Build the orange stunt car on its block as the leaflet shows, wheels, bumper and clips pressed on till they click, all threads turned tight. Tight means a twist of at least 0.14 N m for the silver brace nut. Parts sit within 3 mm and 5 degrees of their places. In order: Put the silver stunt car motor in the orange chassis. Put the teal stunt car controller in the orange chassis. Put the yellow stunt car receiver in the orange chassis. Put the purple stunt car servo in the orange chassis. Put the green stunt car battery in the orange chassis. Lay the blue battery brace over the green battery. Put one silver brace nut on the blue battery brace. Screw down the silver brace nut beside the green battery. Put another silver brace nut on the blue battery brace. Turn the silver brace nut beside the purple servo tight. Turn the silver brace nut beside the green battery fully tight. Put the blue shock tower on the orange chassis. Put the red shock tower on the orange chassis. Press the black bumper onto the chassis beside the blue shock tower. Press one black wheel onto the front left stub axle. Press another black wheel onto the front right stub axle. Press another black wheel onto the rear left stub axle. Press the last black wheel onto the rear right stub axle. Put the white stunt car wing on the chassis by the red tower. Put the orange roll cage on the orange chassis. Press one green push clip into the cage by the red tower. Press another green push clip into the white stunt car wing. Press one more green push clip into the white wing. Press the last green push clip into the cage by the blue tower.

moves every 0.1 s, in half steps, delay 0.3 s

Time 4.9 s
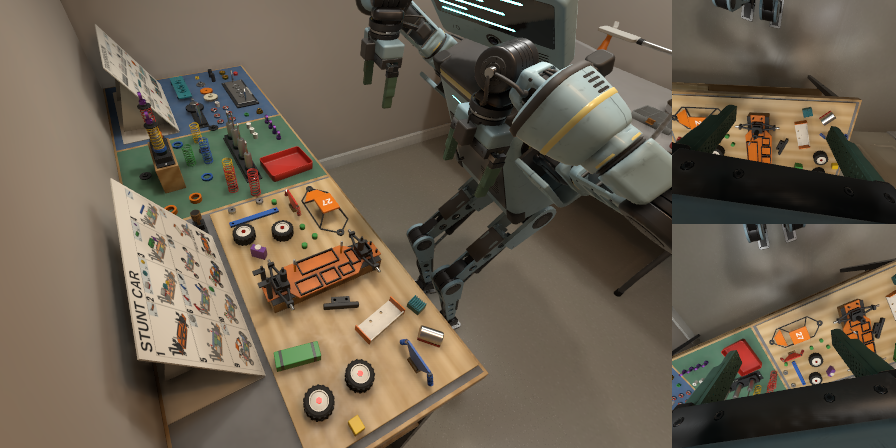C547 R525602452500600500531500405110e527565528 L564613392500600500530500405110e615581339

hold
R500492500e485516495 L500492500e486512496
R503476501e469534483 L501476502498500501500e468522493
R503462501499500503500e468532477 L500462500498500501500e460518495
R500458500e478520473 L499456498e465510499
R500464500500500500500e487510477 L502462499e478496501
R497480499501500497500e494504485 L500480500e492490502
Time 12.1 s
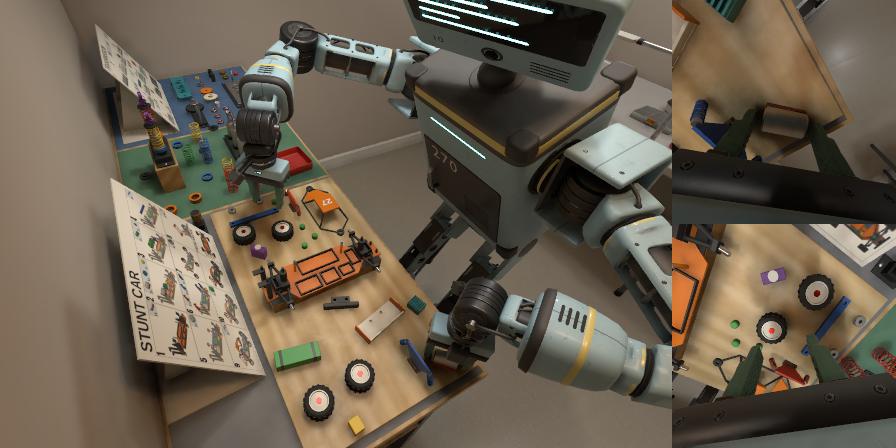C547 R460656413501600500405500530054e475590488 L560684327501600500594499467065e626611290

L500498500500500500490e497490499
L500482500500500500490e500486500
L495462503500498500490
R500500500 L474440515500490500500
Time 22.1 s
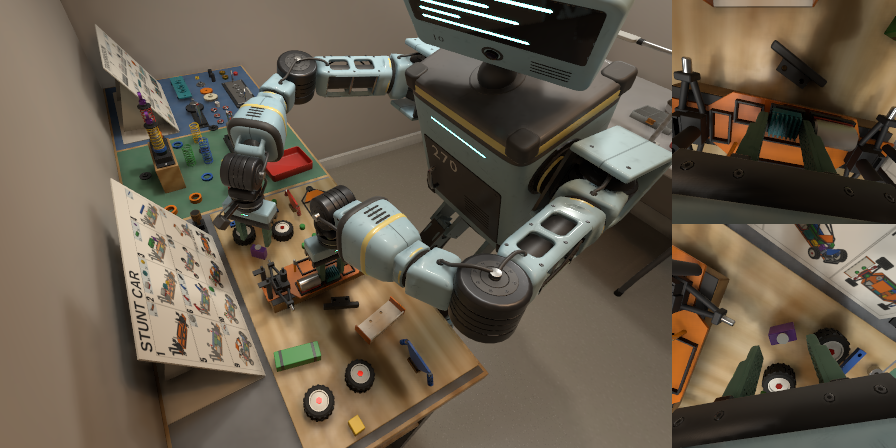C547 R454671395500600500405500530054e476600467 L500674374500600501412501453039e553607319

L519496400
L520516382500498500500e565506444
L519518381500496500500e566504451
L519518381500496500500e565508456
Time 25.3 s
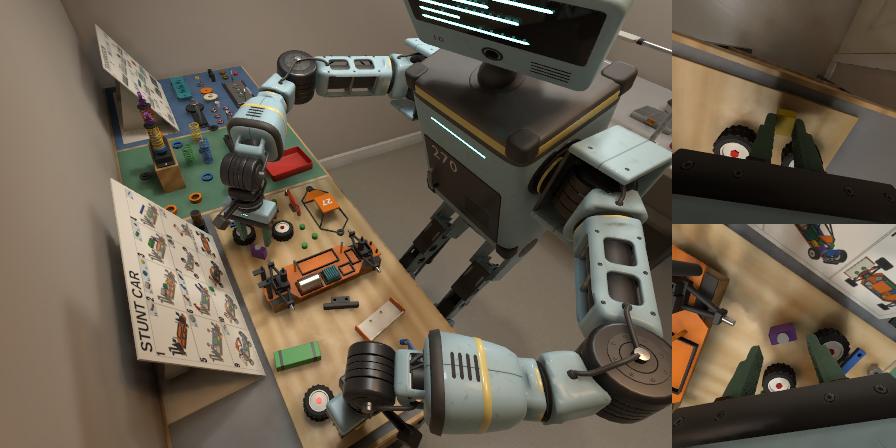C547 R454671395500600501405500530054e476599467 L512680300500600500419500441021e588609294

L494484619502436499500e456494520
L495484620500436500500e450496526
L495484620500436500500e444494532
L495488620502434499500e440496537
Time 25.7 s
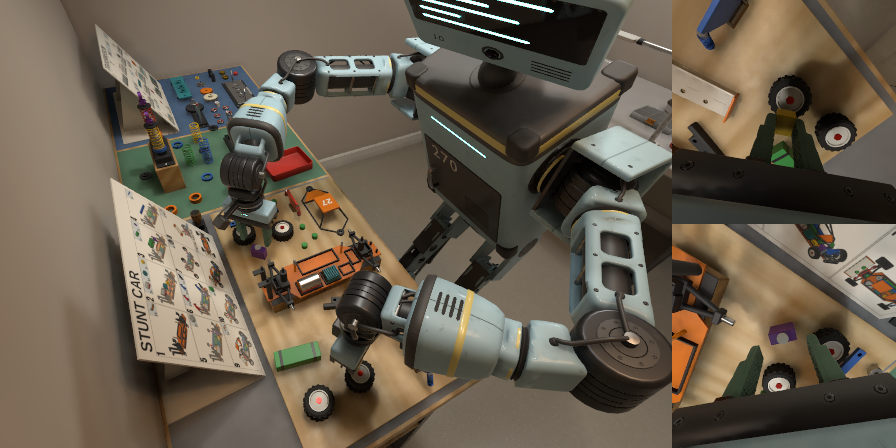C547 R454671395500600501405500530054e476599467 L511673322501600500447500415021e582605297

L494484619501434502500e439494542
L493486617500436500500e435496551
L493492612500440500500e437498555
L494508586500452500500
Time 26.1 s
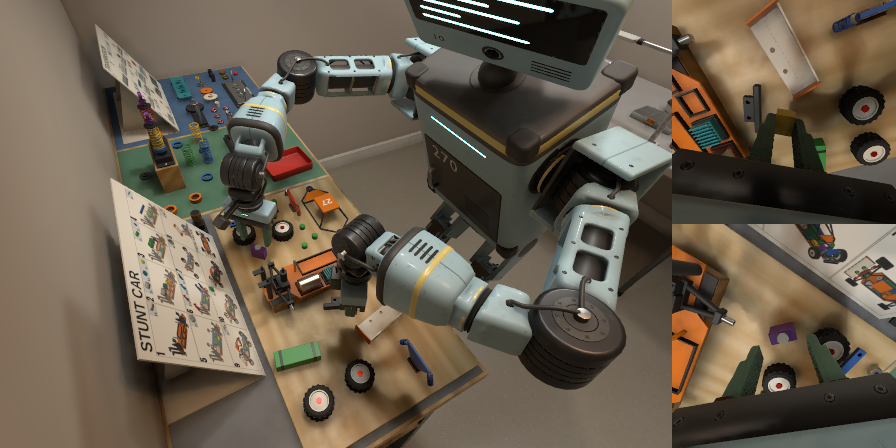C547 R454671395500600501405500530054e476599467 L510669352501600500499500400021e570604304

L497522555501468502500
L499516526501484502500
hold
L500500500
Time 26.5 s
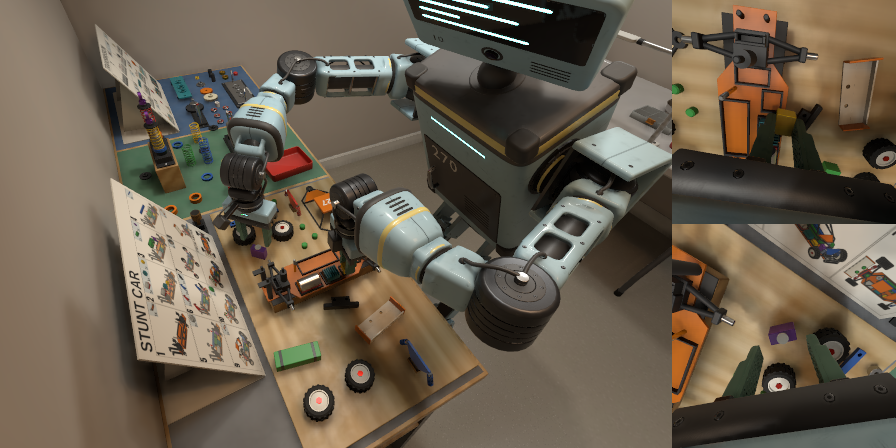C547 R454671395500600501405500530054e476600467 L509668376501600499541499409021e557604315

hold
R500504500
R500520500499500498500 L500506500503500498500
R503538501 L502514499504500495500
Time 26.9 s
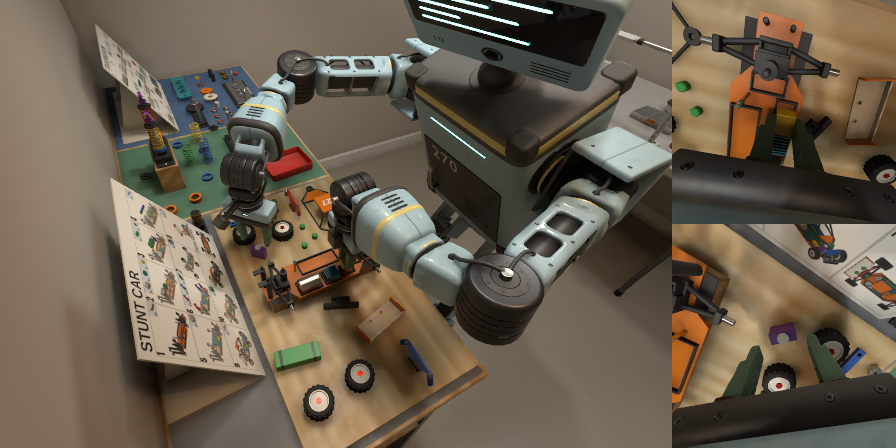C547 R454671395500600500405500530054e476599467 L508670379500600500547500412021e555605317

R503552501 L502516499
R502552499 L500512500
R500538500 L500512500
R501518502 L500512500
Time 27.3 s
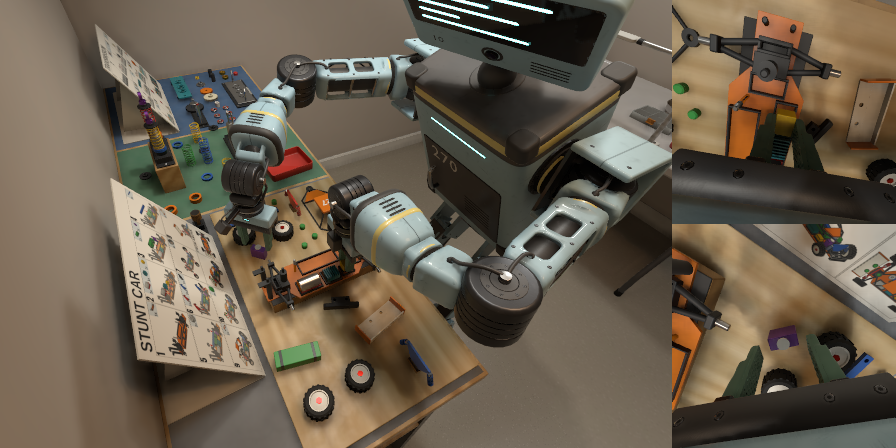C547 R454675395501600500405501530054e476602467 L509672379502600502547501412021e555607317

R500506500 L500512500
L500512500
hold
R500500500
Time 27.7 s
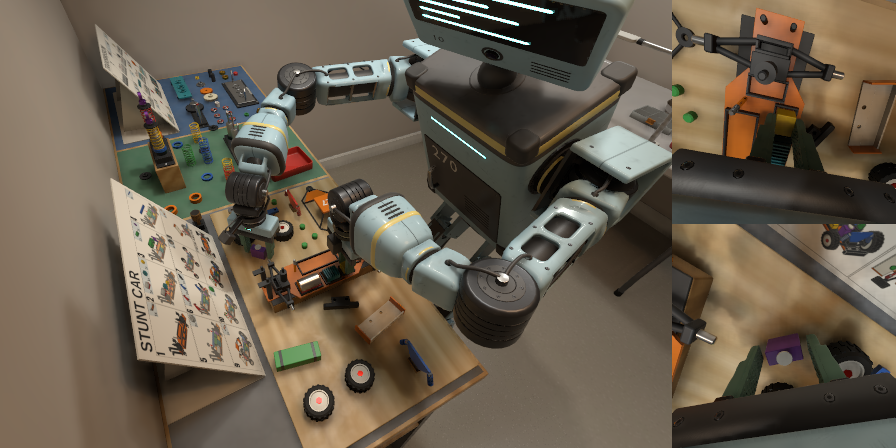C547 R454683395501600500405501530054e476606465 L509675379502600502547501412021e555608317

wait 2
R500500500500500500460 L499502498502500499510
R500500500500500500460
R498500501500500500460
R498500501500500500462
